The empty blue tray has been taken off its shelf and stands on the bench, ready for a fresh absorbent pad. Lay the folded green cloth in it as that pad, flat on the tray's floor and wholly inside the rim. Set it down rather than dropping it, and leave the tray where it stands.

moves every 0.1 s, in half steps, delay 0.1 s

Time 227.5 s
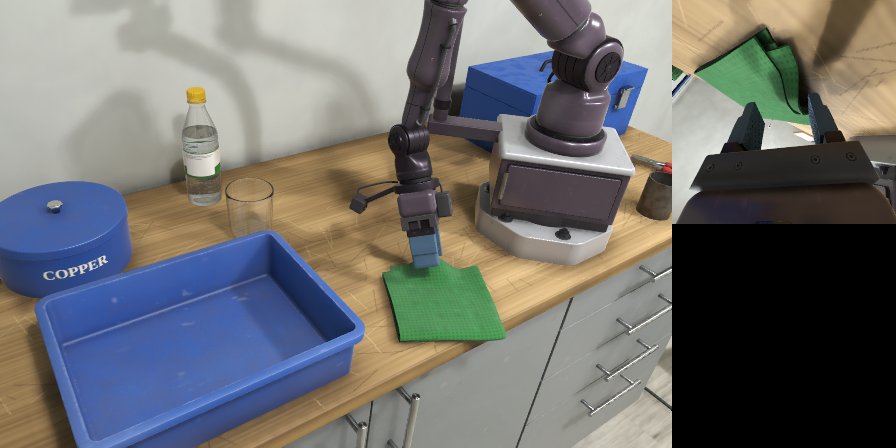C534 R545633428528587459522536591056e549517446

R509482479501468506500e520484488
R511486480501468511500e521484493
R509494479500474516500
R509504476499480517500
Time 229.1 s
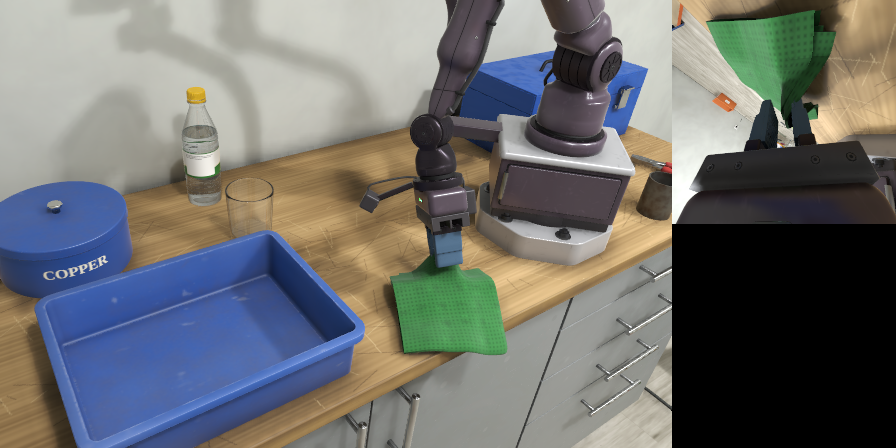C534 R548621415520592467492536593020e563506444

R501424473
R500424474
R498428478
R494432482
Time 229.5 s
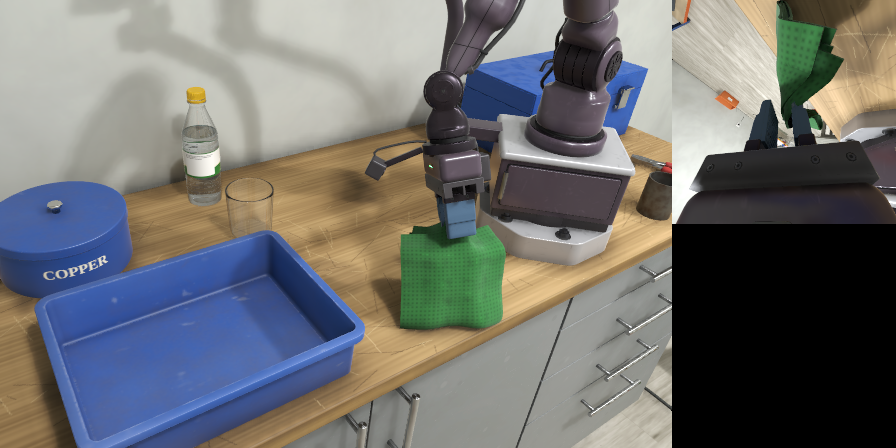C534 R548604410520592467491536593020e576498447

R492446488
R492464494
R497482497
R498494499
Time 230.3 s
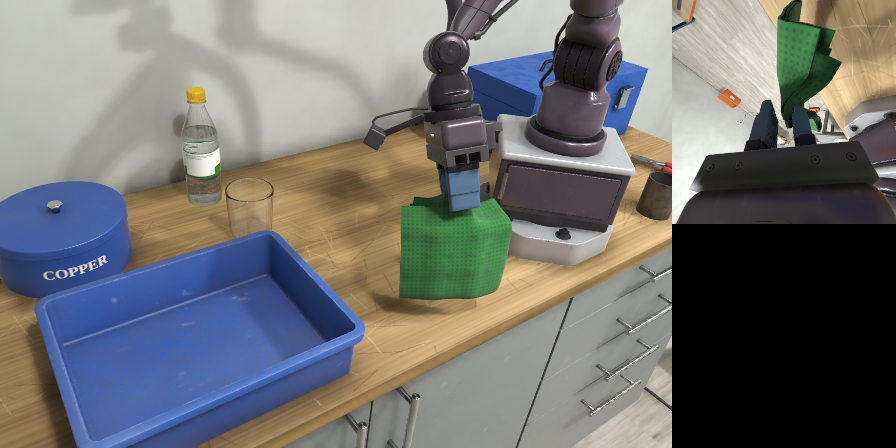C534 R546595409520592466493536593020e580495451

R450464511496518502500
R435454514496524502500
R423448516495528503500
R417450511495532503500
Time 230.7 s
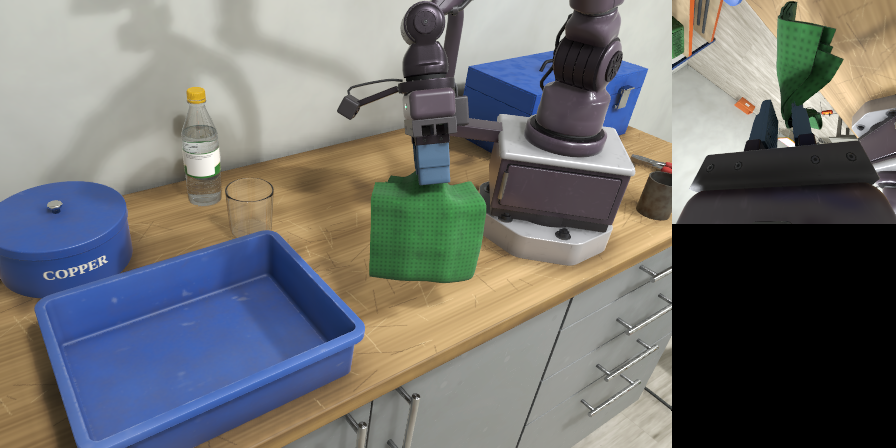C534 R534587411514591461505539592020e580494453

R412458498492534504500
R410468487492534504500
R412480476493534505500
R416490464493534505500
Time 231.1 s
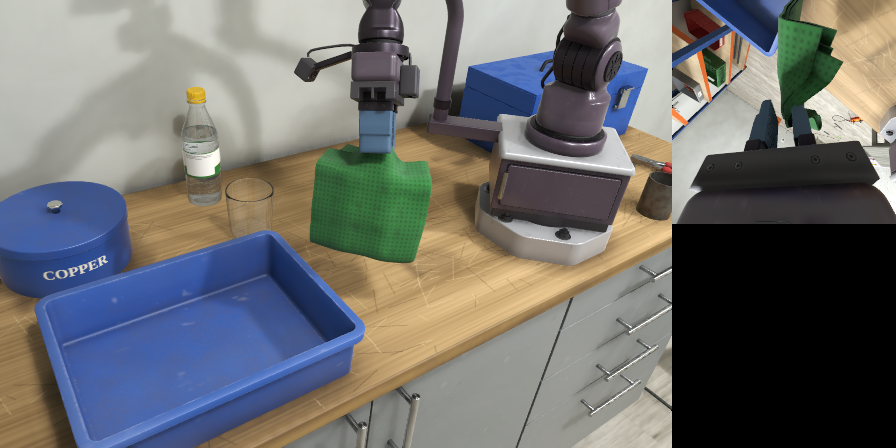C534 R513578409499589454529544585020e575497451

R420498456492534504500
R422502453492536504500
R422506450493536505500
R422508447493534505500
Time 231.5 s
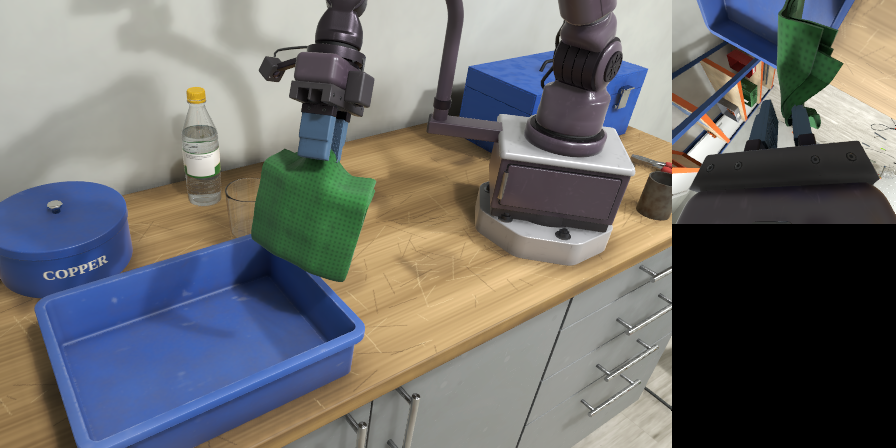C534 R498578401486587452547548574020e569501446

R419508445492534504500
R414508444492534504500
R414514444493532505500
R416522445493530505500
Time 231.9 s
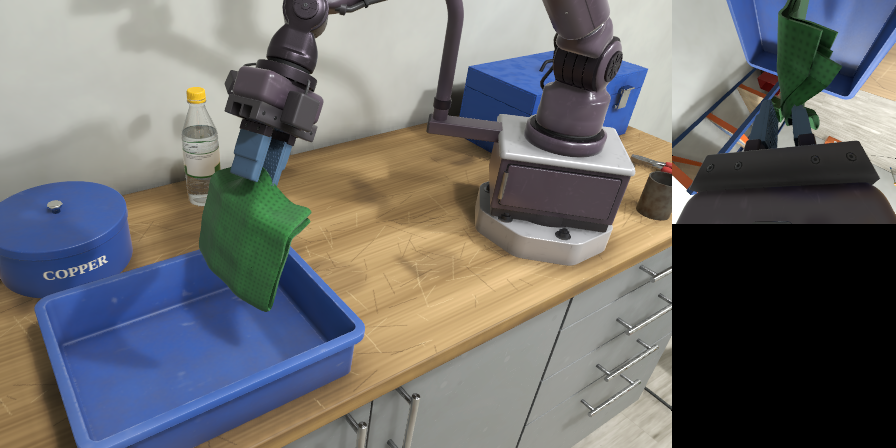C534 R477581387471584454564553555020e558516434

R422540447495522503500
R429558454496514502500
R445574463
R458584472
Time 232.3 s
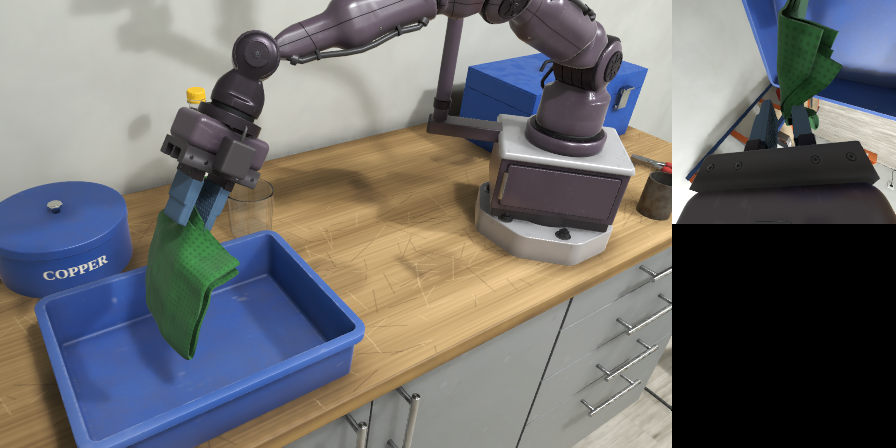C534 R462592378464582455570555546020e547537428

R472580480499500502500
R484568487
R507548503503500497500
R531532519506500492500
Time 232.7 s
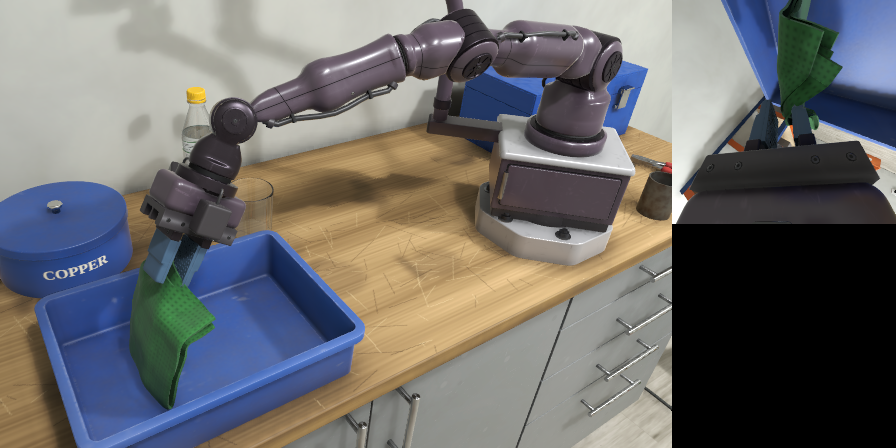C534 R459607376465583456570555546020e543549428

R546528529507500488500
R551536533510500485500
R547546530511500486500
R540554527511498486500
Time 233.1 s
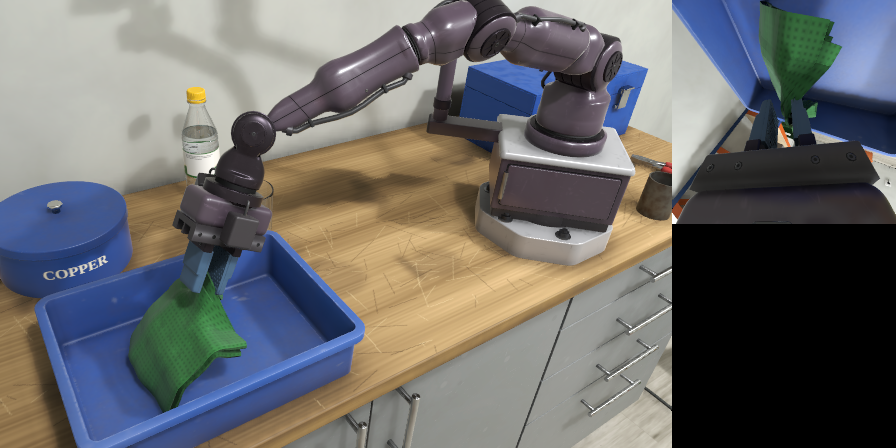C534 R469614382473588461575545549020e546541426

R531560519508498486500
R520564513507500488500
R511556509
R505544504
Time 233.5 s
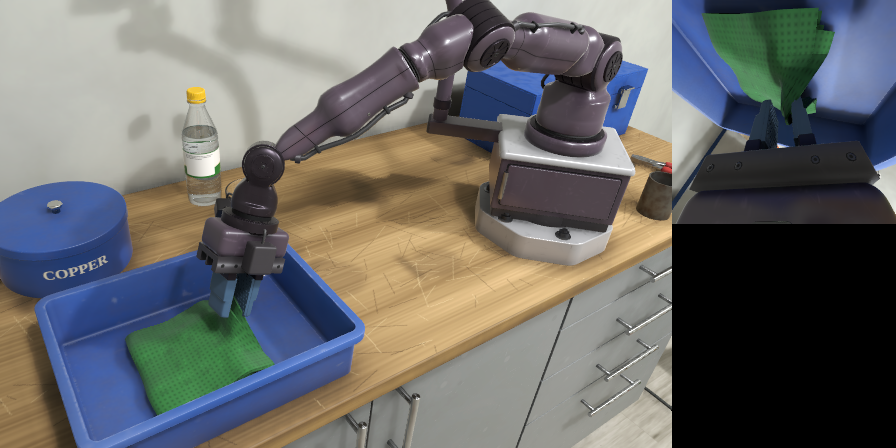C534 R474627385480592466578536552020e545546425

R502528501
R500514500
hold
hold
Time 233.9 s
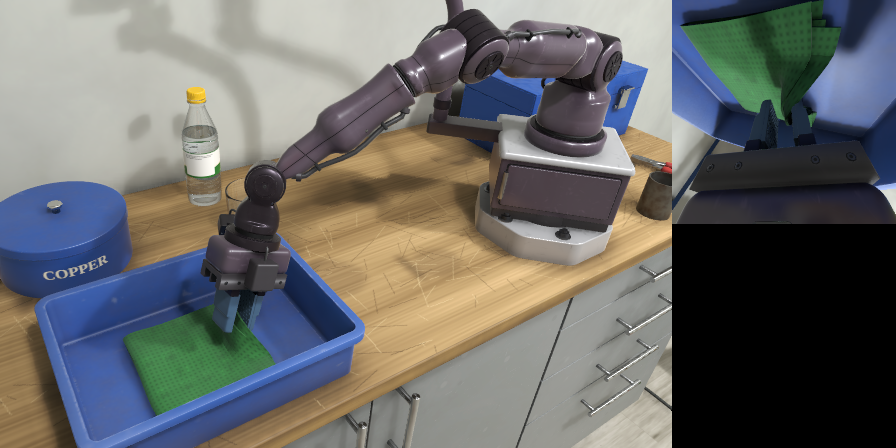C534 R474631386480592466578536552020e545549425

hold
R500502500500500500516
R500504500500500500538
R503506503
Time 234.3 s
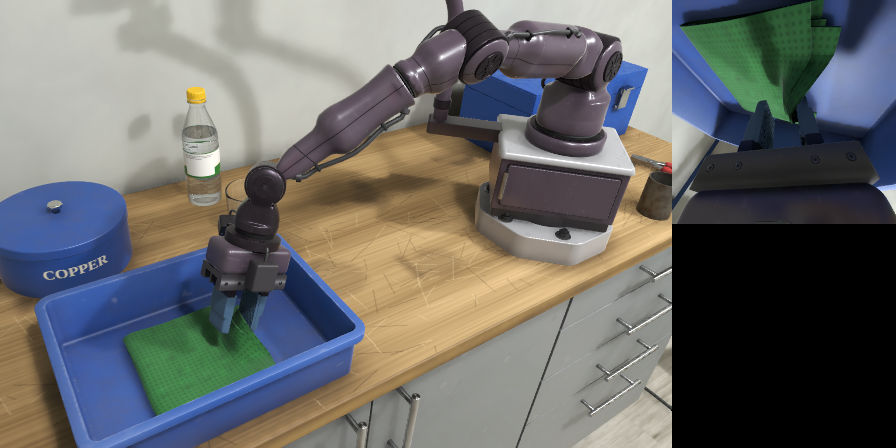C534 R474632386480592466578536552051e544549425

R506506505500500500522
R511504506
R512500507500500500504
R512492507
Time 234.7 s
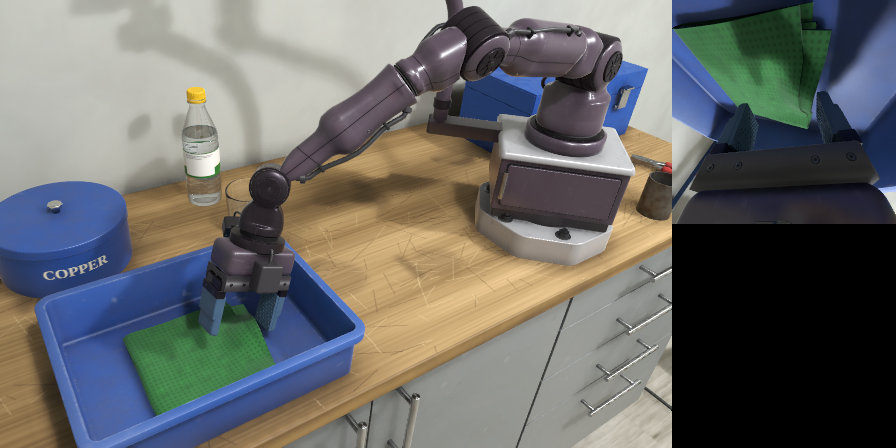C534 R476633387480592466578536552078e545548425

R511482506e511480496
R506464505
R505446504500500500505
R505430504
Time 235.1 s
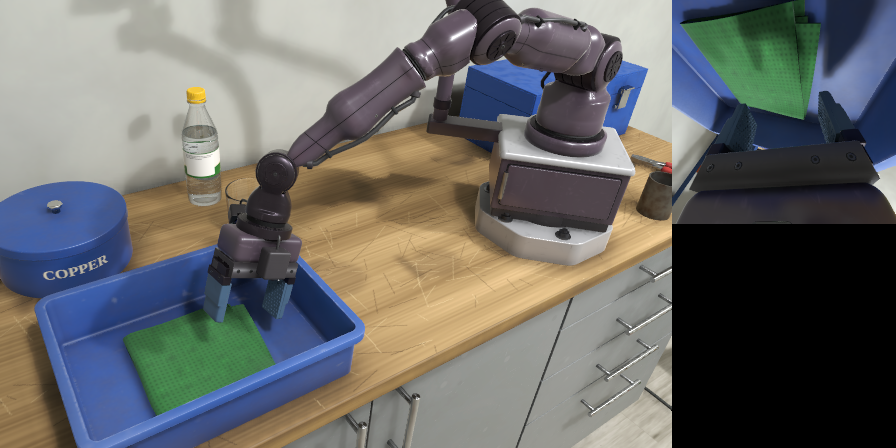C534 R478627388480592466578536552083e547543425

R506418505501500498505
R514412508
R523414513500500500506
R531422522
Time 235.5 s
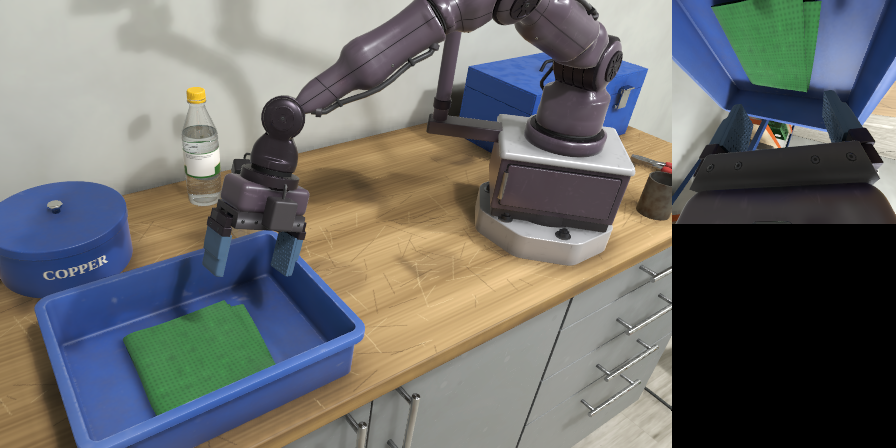C534 R481606390480592466578536552094e554527427

R538434526
R535452523
R527470517
R515486510
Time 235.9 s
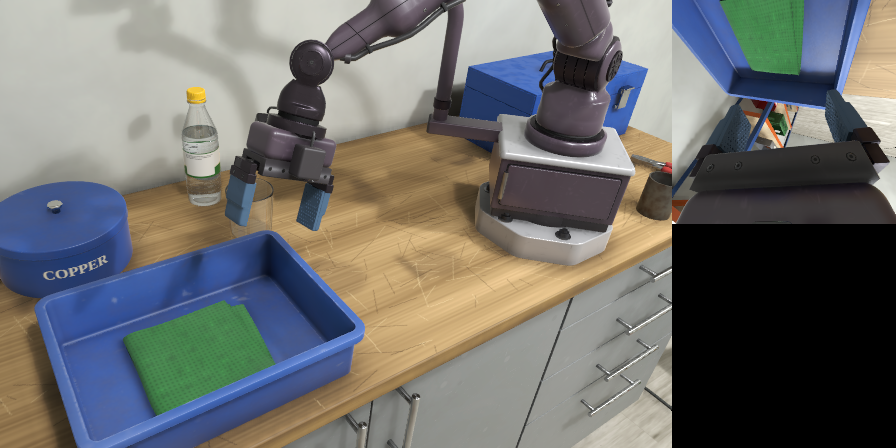C534 R488595395480592466578536552094e561515431

hold
hold
hold
hold
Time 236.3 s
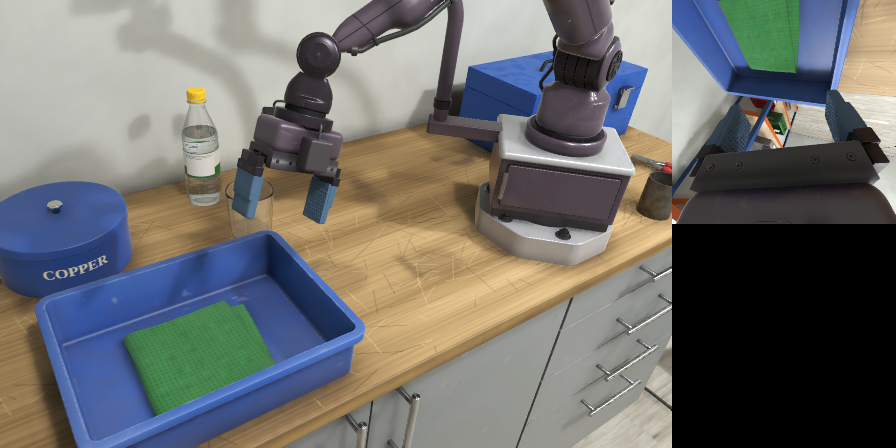C534 R489595395480592466578536552094e562515431

R500500500
hold
hold
hold
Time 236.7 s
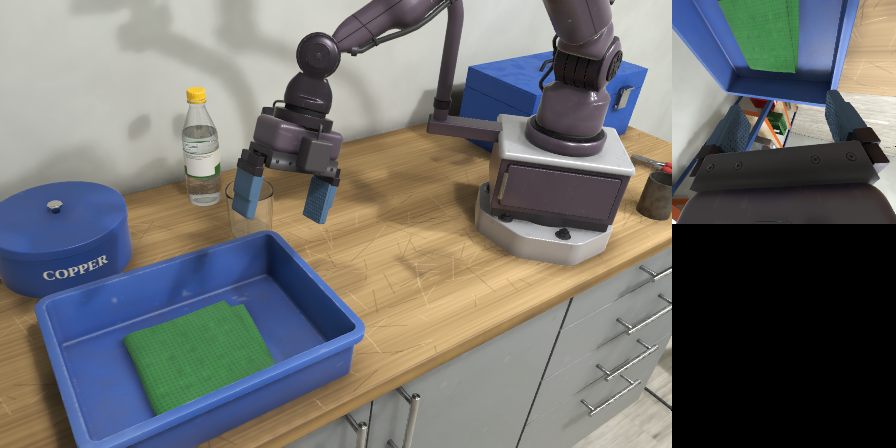C534 R489595395480592466578536552094e562515431

hold
hold
hold
hold
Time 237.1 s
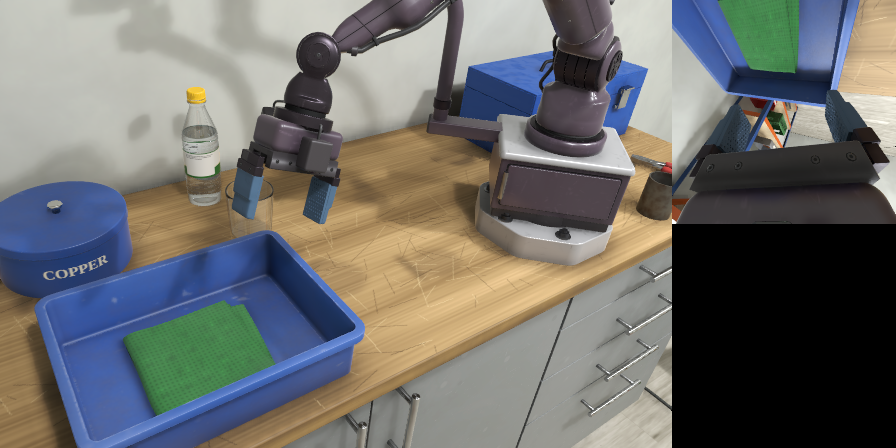C534 R489595395480592466578536552094e562515431

done
